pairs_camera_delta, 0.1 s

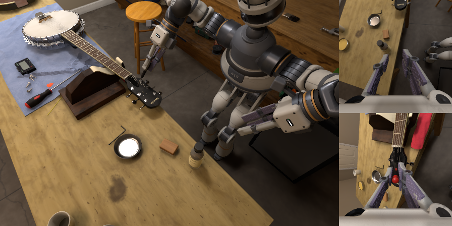R -82 -181 756, -52 72 46, 44 -24 87, 13. L 209 33 525, -51 30 81, 61 -53 59, 35. Camera 670, 0 -58 -81

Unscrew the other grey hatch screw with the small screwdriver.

R: position x=-3 y=+3 z=-1 rotation rx=-0.6 ry=-0.3 rz=+0.0 grip=-13 | L: position x=-1 y=+1 z=+0
